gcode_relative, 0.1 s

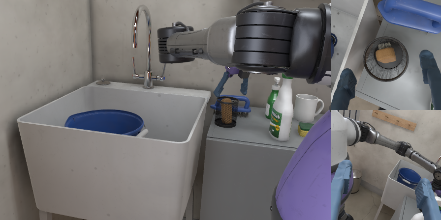R 355 -116 1211, -34 94 -7, 94 34 5, 100. L 628 318 930, 27 20 -94, 60 -80 0, 100. Camera -494 291 1223, 92 22 -32, 24 -97 3

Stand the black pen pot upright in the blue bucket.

T2 G91 G1 X1.3 Y1.0 Z-4.4
